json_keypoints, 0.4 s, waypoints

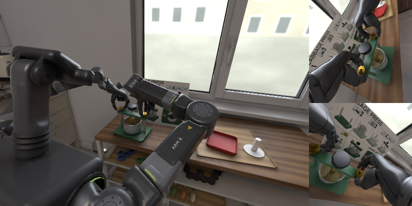R 584 -46 156, 0 0 -100, 100 -7 0, 34, tips 15 22 124, 24 71 125, 6 72 125, -10 41 63, -22 40 57. L 585 111 156, 0 1 -100, -69 72 1, 35, tips 15 -22 125, 24 -72 125, 6 -72 125, -10 -42 62, -22 -39 57. Base. Camera -25 -341 539, 84 33 -43, 38 -93 3
{"right": {"points": [583.8, -46.3, 275.7, 556.8, -43.9, 155.7, 611.0, -47.8, 155.7], "thumb": [14.9, 22.3, 124.3], "index": [23.6, 71.2, 125.5], "middle": [5.7, 72.0, 125.4], "ring": [-9.9, 41.0, 62.7], "little": [-21.6, 39.7, 56.5]}, "left": {"points": [585.0, 109.6, 276.4, 565.6, 130.4, 156.6, 603.7, 90.7, 156.2], "thumb": [15.0, -21.7, 124.6], "index": [23.7, -71.6, 125.3], "middle": [6.1, -71.9, 125.5], "ring": [-10.0, -41.6, 62.1], "little": [-21.9, -39.4, 56.7]}, "base": [0.0, 0.0, 0.000]}

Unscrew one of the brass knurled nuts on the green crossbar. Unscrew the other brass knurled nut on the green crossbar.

{"right": {"points": [584.2, -44.7, 275.3, 563.0, -27.6, 155.4, 604.3, -62.8, 155.3], "thumb": [14.8, 22.1, 124.3], "index": [23.4, 71.4, 125.5], "middle": [5.7, 72.1, 125.4], "ring": [-9.9, 41.1, 65.8], "little": [-21.7, 40.0, 57.8]}, "left": {"points": [585.9, 111.0, 275.9, 582.0, 138.4, 155.9, 589.8, 83.6, 155.9], "thumb": [15.1, -21.5, 124.6], "index": [23.8, -71.2, 125.4], "middle": [6.1, -72.5, 125.5], "ring": [-9.9, -41.3, 64.9], "little": [-20.9, -39.4, 59.5]}, "base": [0.1, 0.1, 0.000]}
